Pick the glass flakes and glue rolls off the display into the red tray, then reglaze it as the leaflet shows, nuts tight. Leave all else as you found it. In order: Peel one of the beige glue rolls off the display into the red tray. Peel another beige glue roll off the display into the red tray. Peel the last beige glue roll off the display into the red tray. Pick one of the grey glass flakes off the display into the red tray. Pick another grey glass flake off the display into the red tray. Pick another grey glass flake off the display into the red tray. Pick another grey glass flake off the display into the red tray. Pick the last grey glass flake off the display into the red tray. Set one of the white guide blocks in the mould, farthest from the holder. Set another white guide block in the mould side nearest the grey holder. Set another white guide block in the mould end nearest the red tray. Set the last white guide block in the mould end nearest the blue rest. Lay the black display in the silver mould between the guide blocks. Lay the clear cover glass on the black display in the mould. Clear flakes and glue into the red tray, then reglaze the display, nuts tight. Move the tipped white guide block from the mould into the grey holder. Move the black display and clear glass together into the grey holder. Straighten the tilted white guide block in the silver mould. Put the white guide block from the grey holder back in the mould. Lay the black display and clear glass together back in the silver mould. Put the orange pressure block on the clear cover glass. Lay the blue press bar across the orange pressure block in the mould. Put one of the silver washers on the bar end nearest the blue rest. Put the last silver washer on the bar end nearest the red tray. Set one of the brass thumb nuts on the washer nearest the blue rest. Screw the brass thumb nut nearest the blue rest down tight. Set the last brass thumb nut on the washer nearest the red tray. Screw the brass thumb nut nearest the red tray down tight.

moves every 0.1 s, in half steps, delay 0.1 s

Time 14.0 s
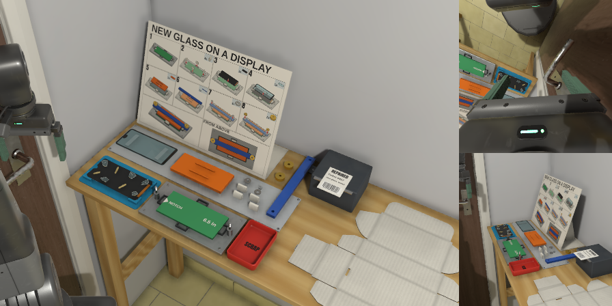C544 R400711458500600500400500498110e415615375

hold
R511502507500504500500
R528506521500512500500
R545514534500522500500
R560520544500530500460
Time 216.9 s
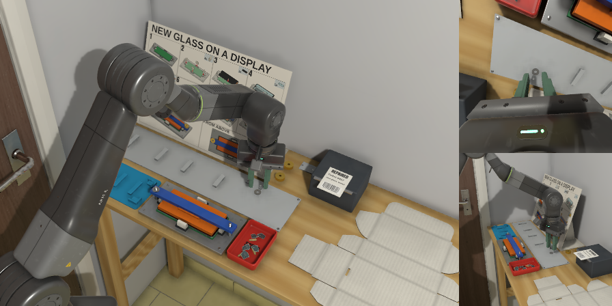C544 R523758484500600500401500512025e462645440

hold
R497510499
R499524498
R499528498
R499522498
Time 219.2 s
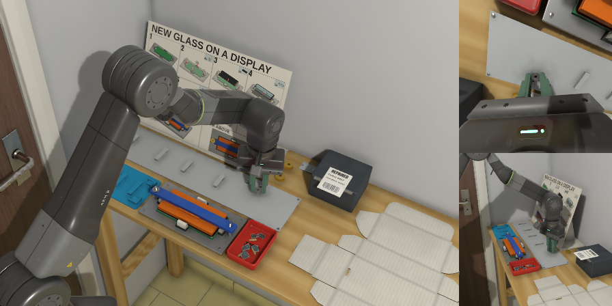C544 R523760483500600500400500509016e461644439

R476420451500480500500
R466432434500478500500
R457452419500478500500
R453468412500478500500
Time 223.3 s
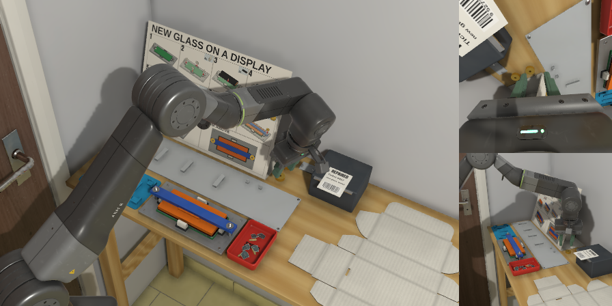C544 R539754493480595524420499440035e477656438

R499526514507494500500
hold
hold
hold
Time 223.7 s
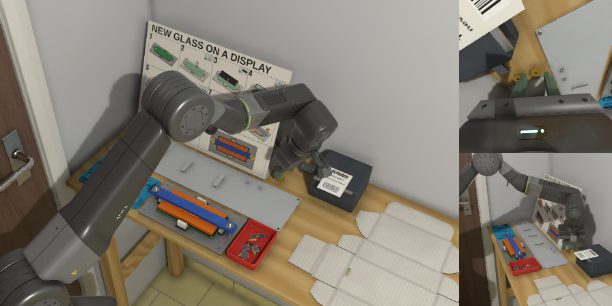C544 R539758495479594527422500437035e479659439

hold
hold
hold
R498498497
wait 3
R494512501501500502500
R491524505
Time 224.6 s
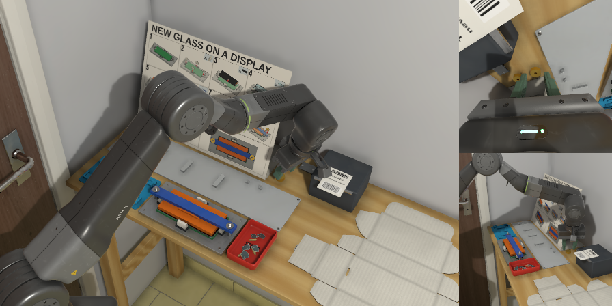C544 R539759495479594527422500437035e479659440

R492526507
R492520507
R493514504
R496506500500502500500
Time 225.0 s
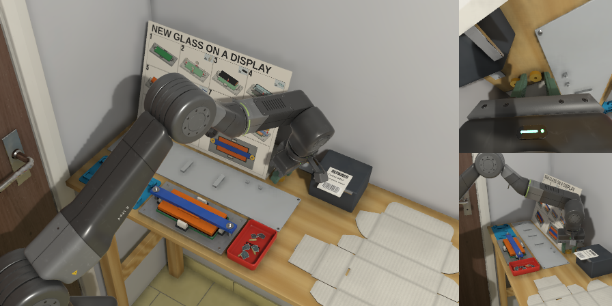C544 R538764497478594527422500437035e480662441

hold
hold
R499500498500500500465
hold
hold
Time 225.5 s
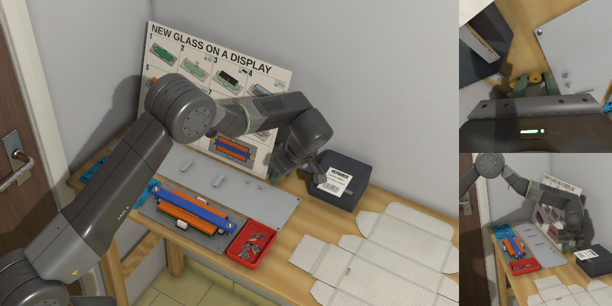C544 R538765497478594527421500438035e480662442

hold
hold
hold
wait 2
R500476493501494497500
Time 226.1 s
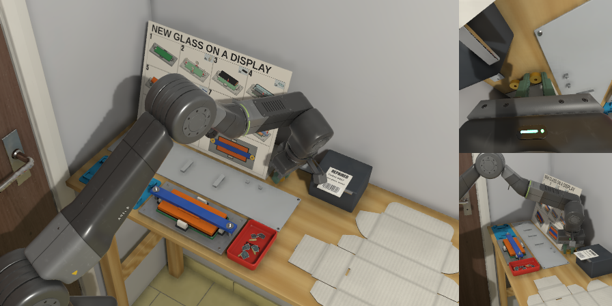C544 R538765497478594527421500438023e480662442

R501454486499488498500
R488430475499480498500
R469418467498470497500
R438426465497466495500
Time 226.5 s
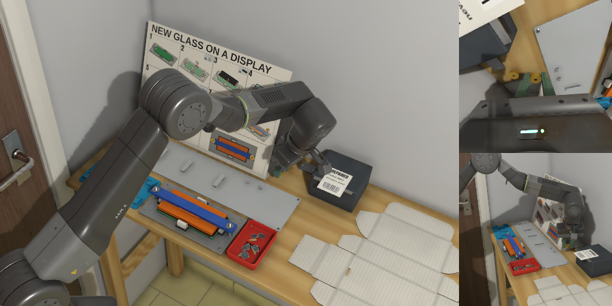C544 R535751492477595523432501427023e475654438

R412448468498464497500
R398468472497464499500
R394482476497464499500
R391492480497464499500
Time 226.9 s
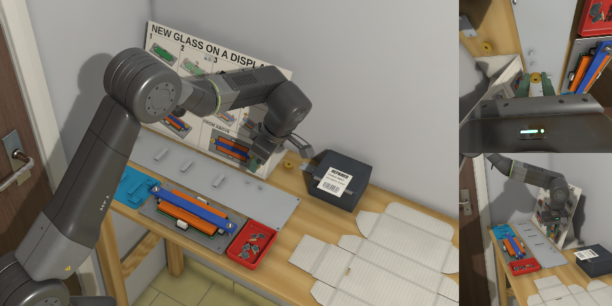C544 R514743486474595514454501411023e462641433

R390496478498464501500
R390498478498464501500
R391498480498464501500
R389498481499464503500
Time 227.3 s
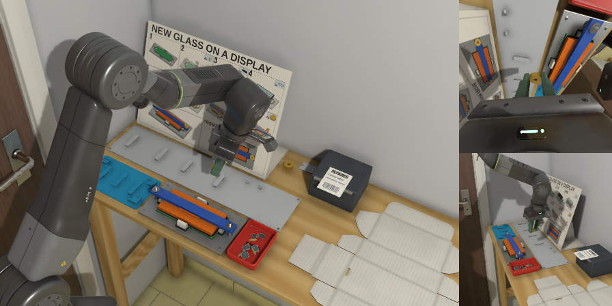C544 R491743482471596505480500402023e449633431

R389498481500466504500
R391500480500466504500
R397504482500466504500
R417518486500472504500
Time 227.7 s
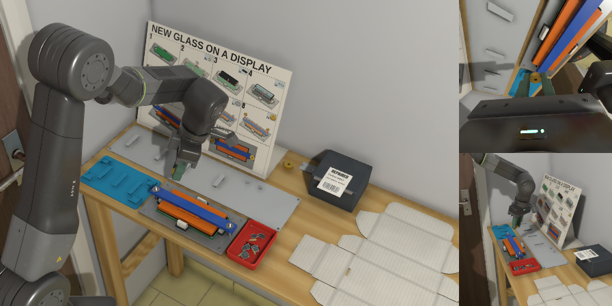C544 R467744478468595497507499400023e437627428

R446532490500478504500
R474524495
hold
R499498498
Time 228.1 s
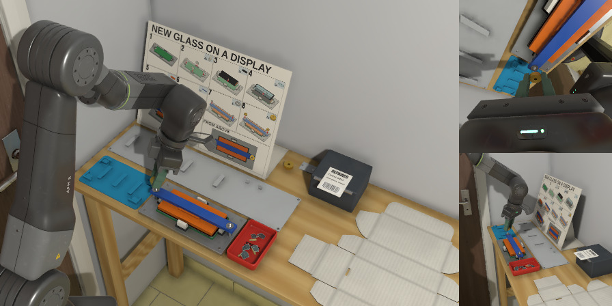C544 R460748477466594494516500401023e435628430

hold
R499498498
hold
R499500498
R496510500501498502500
R494518501
R496516500
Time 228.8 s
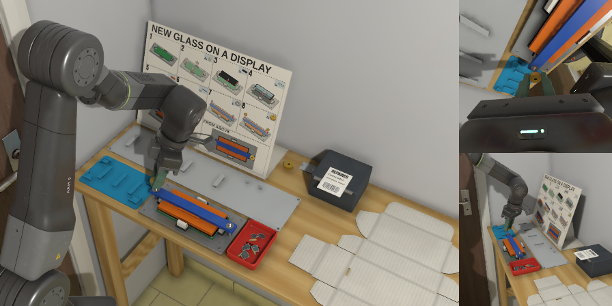C544 R459750477466594494517500401023e436629431

R499512498
R499510498
R499512498
hold
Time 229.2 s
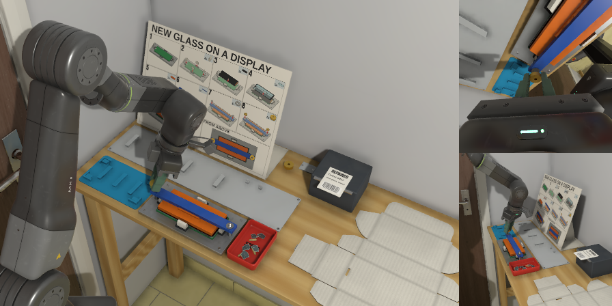C544 R459752477465594494517500401023e437629432

hold
R499502498
R499492498
R499482498500498500500
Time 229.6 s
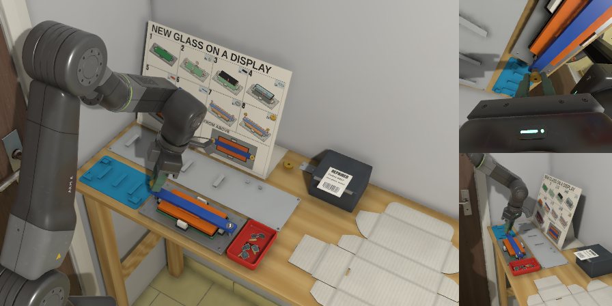C544 R459751477466594494517500401023e436629432

R499476498
R499484498
hold
hold
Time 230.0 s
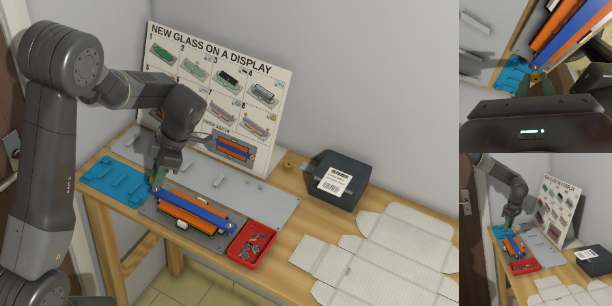C544 R459748477465594494518500402023e436628430

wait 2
R499510498
R499520498
R499518498
R499510498
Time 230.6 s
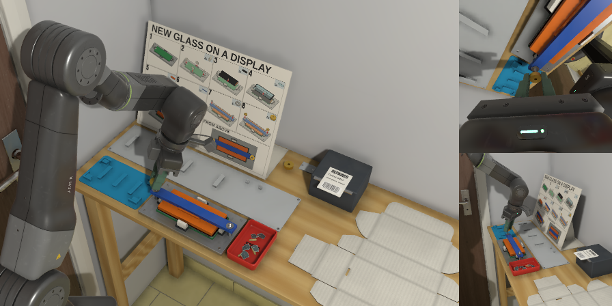C544 R459751477465594494518500402023e437629432

R499508498
R496510498
hold
R496502498
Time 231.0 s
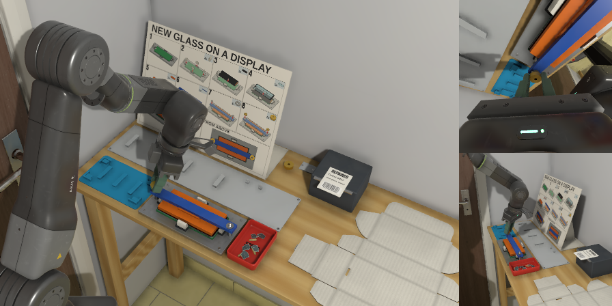C544 R460753477465594494518500402023e437630433

hold
hold
R499498498
hold
hold
hold
R497498499500500500510
R497498499500500500509
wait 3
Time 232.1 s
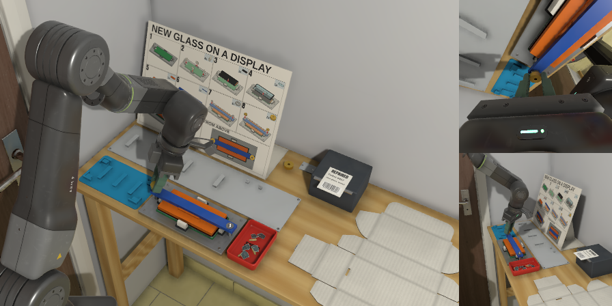C544 R460753477465594494518500402033e437630433

hold
R499500498501498495500
R499502498504490484500
R498502497508484474500
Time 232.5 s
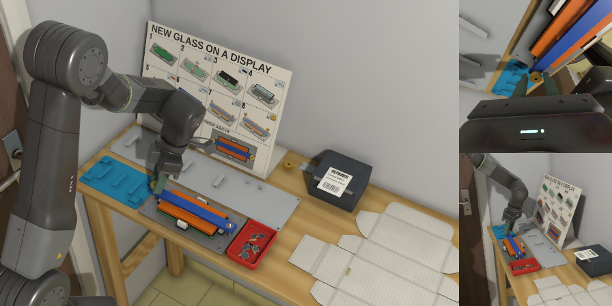C544 R460753477471595494521500402032e435629432

R498502497511482471500
R498500497510482469500
R499500498507484468500
R500498500508474474500
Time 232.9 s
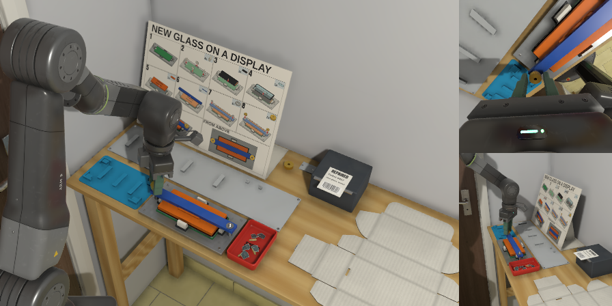C544 R460754477494600498534500406032e427625428

R500498500506448487500
R499498498502428496500
R499500498500422500500
R499500498500434500482
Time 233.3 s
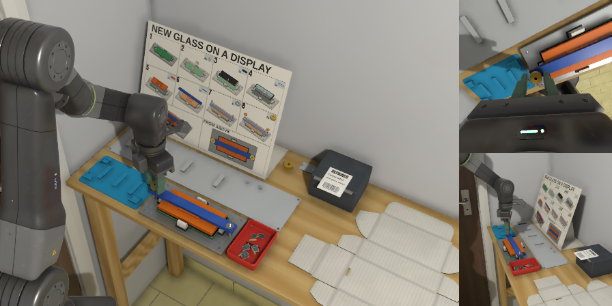C544 R460753477500600500574500433032e426624427

R499500498500462500500
R499498498500504500500
R499498498500562500500
R499498498500602500500
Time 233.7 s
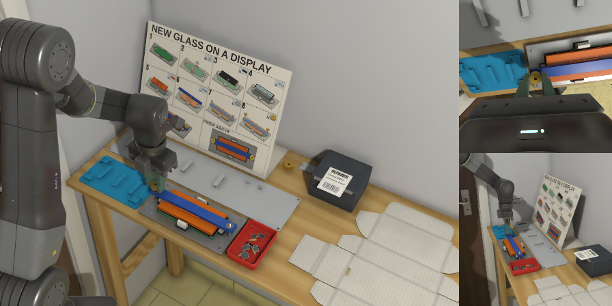C544 R460753477500600500571500430023e426625427

R499498498500616500500
R499498498500618500500
R499498498500618500500
R499498498500618500500
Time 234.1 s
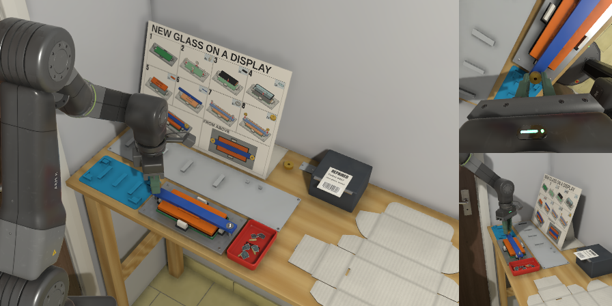C544 R460754477500600500491500400023e426625427

R499498498498618501500
R499498498498618501500
R498498497500618500500
R498498497498618501500
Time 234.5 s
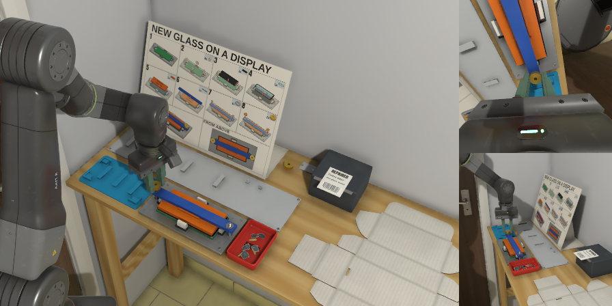C544 R460754477500600500416500445023e426625427

R498498497498618501500
R498498497498618501500
R496498498498618501500
R496498498498618501500
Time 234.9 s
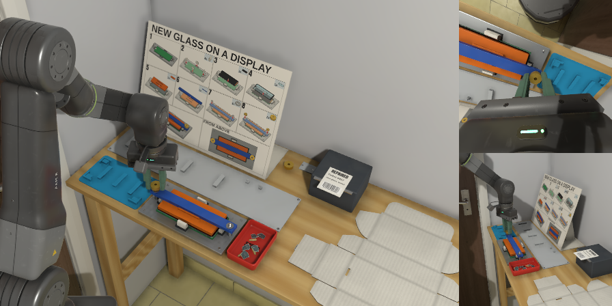C544 R460754477500600500405500531023e426625427

R496498498498618501500
R496498498498618501500
R496498498500618500500
R496498498500618500500
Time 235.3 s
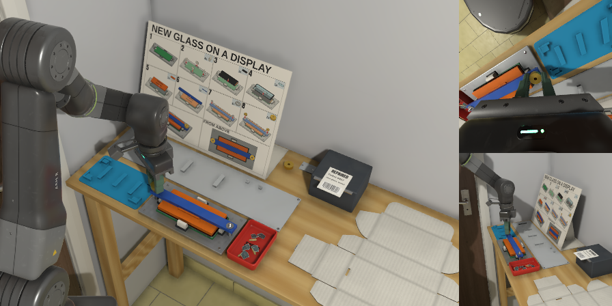C544 R460754477500600500465500594023e426625427

R496498498501618502500
R496498498501618502500
R497498499498618501500
R497498499498618501500
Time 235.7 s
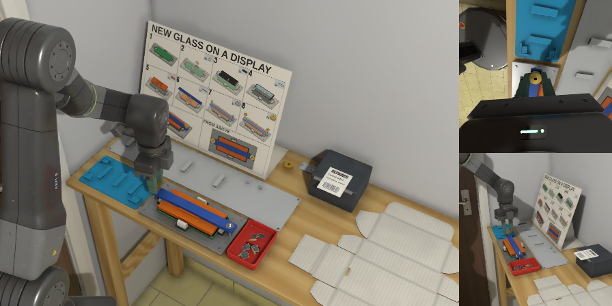C544 R460754477500600500551500586023e426625427

R497498499500618500500
R497498499500618500500
R497498499500618500500
R497498499500600500500
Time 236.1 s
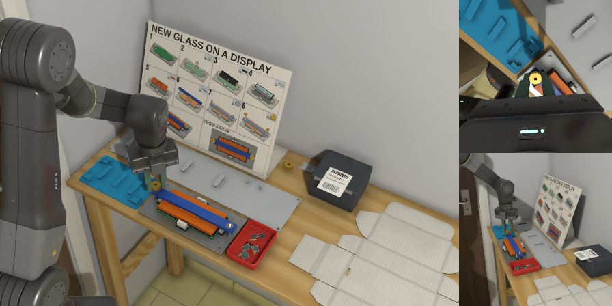C544 R460754477500600500599500514023e426625427

R497498499500554500500
R497498499500516500500
hold
hold
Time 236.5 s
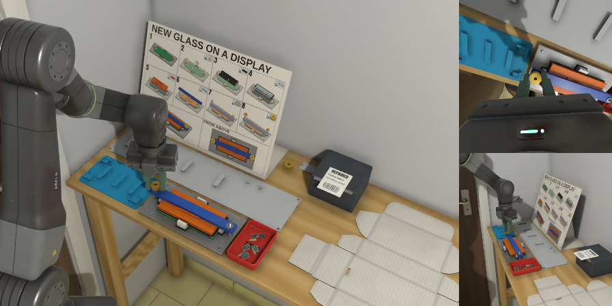C544 R460754477500600500599500490023e426625427

R497498499501498502510
R497498499501488502509
R497498499500446500500
R497498499500404500500
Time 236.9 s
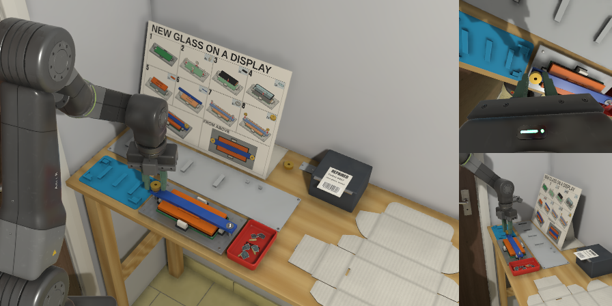C544 R460754477500600500600500508033e426624427

R499500498500386500500
R499500498500384500500
R499500498501384502500
R499498498501382502500
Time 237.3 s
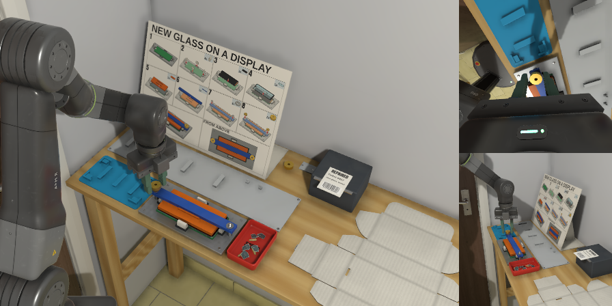C544 R459754477499600500558500581032e426625427

R499498498502382499500
R499498498502384499500
R499500498500384500500
R499500498500382500500
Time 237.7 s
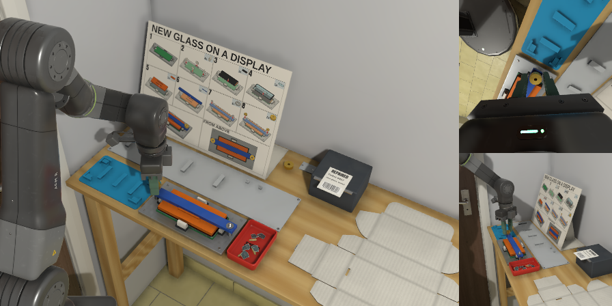C544 R460754477499600500474500597032e426625427

R499498498500382500500
R499498498500382500500
R499498498502384499500
R499500498502384499500
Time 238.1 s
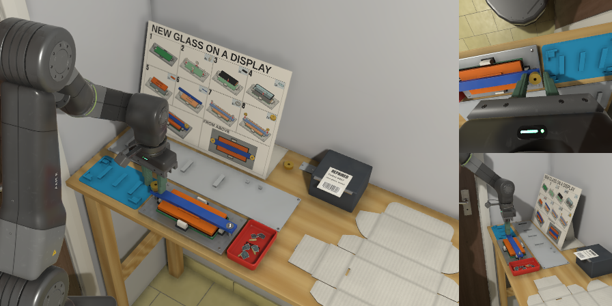C544 R460754477499600500408499540032e426625427

R499500498500382500500
R499500498500382500500
R499498498500384500500
R499498498500384500500
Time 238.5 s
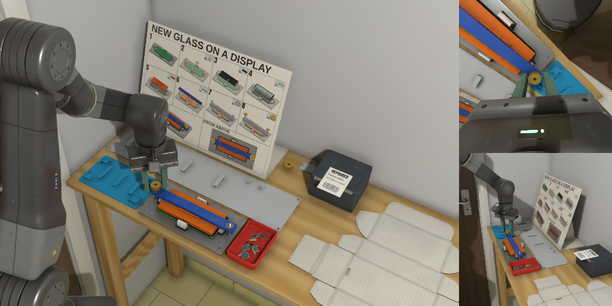C544 R460754477499600499411499454032e426625427

R500498500502382499500
R499498498502382499500
R499498498500384500500
R499500498500384500500
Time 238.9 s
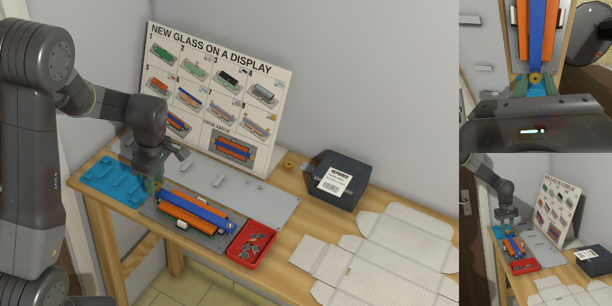C544 R460754477500600499480499402032e426625427

R499500498501384502500
R499498498501382502500
R500498500502382499500
R499500498502392499482
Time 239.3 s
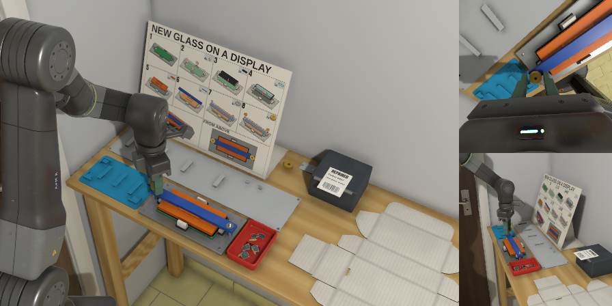C544 R460754477500600500564500423032e426625427

R499500498500430500500
R499498498500480500500
R497498499500544500500
R497498499500594500500
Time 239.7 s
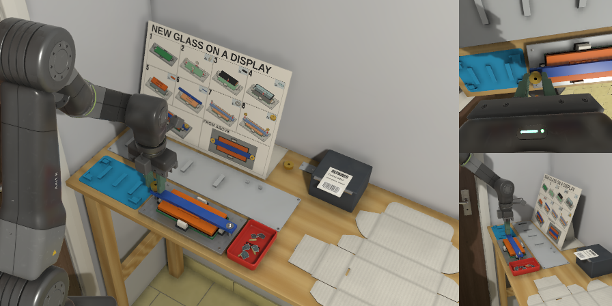C544 R460754477500600500575500434024e426625427

R499498498500614500500
R499498498500618500500
R499498498500618500500
R499498498500618500500
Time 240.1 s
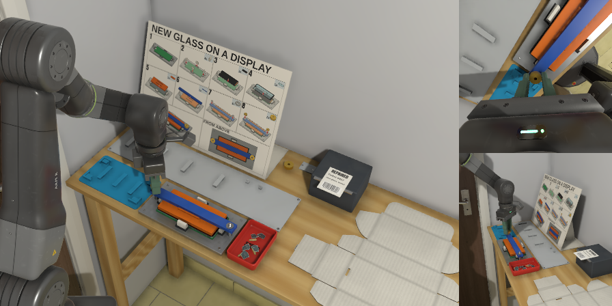C544 R460754477500600500497500400024e426625427

R499498498498618501500
R499498498498618501500
R499498498497618499500
R498498497497618499500
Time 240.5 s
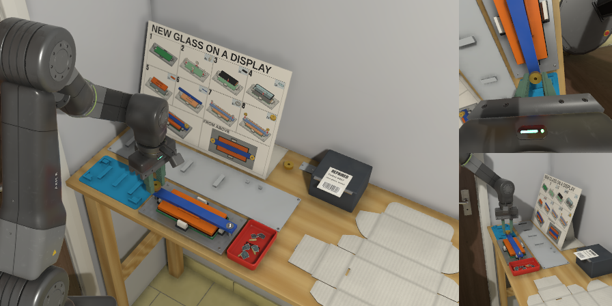C544 R460754477500600500420499440024e426625427

R498498497500618500500
R498498497500618500500
R498498497498618501500
R498498497498618501500
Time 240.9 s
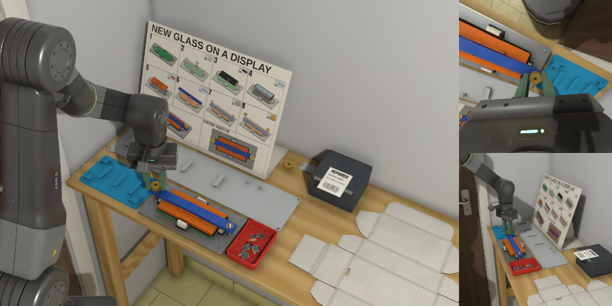C544 R460754477499600500403500525024e426625427

R496498498500618500500
R496498498500618500500
R496498498501618502500
R496498498501618502500
